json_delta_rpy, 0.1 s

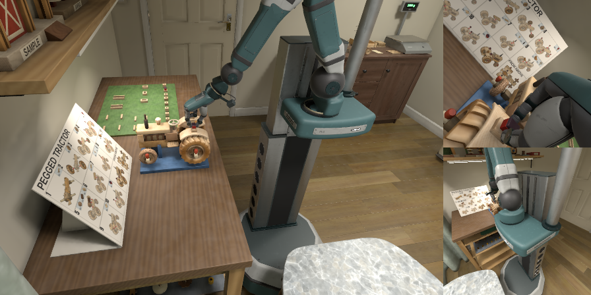R 1 -464 1022, -13 -9 -99, 1 -100 9, 1, tips 15 35 124, 16 57 125, 6 45 63. Base. Camera 870 -548 1560, -79 18 -59, 19 98 4

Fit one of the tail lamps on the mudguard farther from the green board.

{"arm": {"position": {"x": -0.6, "y": -0.1, "z": -0.6}, "grip": 0.00}}
